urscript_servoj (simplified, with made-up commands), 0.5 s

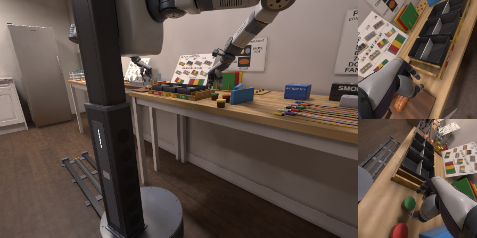R joints 85 80 -116 123 95 -32 -37, 381 -252 934, 0 0 -100, 36 93 0, 34, tips 15 13 125, 15 81 126, 6 43 74, -10 40 66, -21 39 59. L joints 56 84 -80 121 83 -36 -14, 423 299 954, 0 1 -100, -67 74 1, 6, tips 16 -32 124, 16 -61 126, 6 -44 74, -10 -40 66, -21 -39 60. Torso joints 783. Base. Camera -542 -670 1069, 77 56 -30, 58 -82 -4
right: servoj([1.4824, 1.3875, -2.0183, 2.1484, 1.6518, -0.5594, -0.6453])
right: rq_move(164)
right: set_thumb([0.015, 0.013, 0.125])
right: set_index([0.015, 0.081, 0.126])
right: set_middle([0.006, 0.043, 0.074])
right: set_ring([-0.010, 0.040, 0.066])
right: set_little([-0.021, 0.039, 0.059])
left: servoj([0.9713, 1.4633, -1.3881, 2.1083, 1.4451, -0.6219, -0.2433])
left: rq_move(240)
left: set_thumb([0.016, -0.032, 0.124])
left: set_index([0.016, -0.061, 0.126])
left: set_middle([0.006, -0.044, 0.074])
left: set_ring([-0.010, -0.040, 0.066])
left: set_little([-0.021, -0.039, 0.060])
set_torso([0.783])
set_base([0.000, 0.000, 0.0000])

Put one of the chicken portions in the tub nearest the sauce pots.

right: rq_move(158)
right: set_thumb([0.015, 0.011, 0.125])
right: set_index([0.015, 0.082, 0.126])
right: set_little([-0.021, 0.038, 0.060])
left: servoj([0.9708, 1.4628, -1.3883, 2.1069, 1.4476, -0.6201, -0.2460])
left: rq_move(255)
left: set_thumb([0.015, -0.041, 0.124])
left: set_index([0.017, -0.051, 0.126])
left: set_middle([0.006, -0.044, 0.075])
set_base([0.000, 0.000, -0.0002])
